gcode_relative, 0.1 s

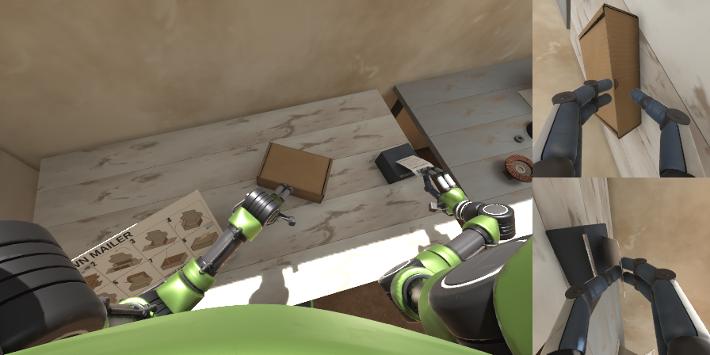R 502 -523 131, 92 36 -15, 14 5 99, 0, tips 0 -6 144, 12 6 146, -12 7 146. L 426 -53 94, 66 -43 -62, -52 34 -79, 25, tips 0 21 145, 12 -20 146, -12 -21 146. Base. Camera 94 -1 902, 44 1 -90, 2 -100 0

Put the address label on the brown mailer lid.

T1 G91 G1 X0.0 Y-0.6 Z4.0
T2 G91 G1 X0.0 Y0.0 Z0.0 A0.0 B0.0 C0.0 S25.4
